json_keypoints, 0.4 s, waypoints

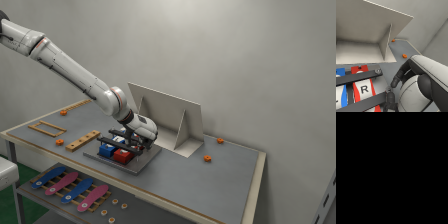R 489 -453 108, 18 17 -97, 72 -69 1, 5, tips 25 48 155, 25 84 157, 9 64 90, -15 60 81, -31 59 74. Base. Camera -339 -911 683, 85 36 -39, 43 -90 11
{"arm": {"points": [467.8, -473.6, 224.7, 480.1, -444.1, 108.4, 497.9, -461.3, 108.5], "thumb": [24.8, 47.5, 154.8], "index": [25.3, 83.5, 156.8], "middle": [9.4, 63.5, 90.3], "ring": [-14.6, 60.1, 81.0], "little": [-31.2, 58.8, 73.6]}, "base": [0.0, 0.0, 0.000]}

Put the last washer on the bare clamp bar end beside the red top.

{"arm": {"points": [468.0, -470.8, 223.8, 482.0, -442.9, 107.5, 496.4, -456.8, 107.6], "thumb": [25.4, 51.0, 153.3], "index": [25.4, 81.4, 155.8], "middle": [9.4, 62.6, 94.8], "ring": [-14.7, 59.7, 83.5], "little": [-30.3, 57.4, 76.6]}, "base": [0.0, -0.3, 0.000]}
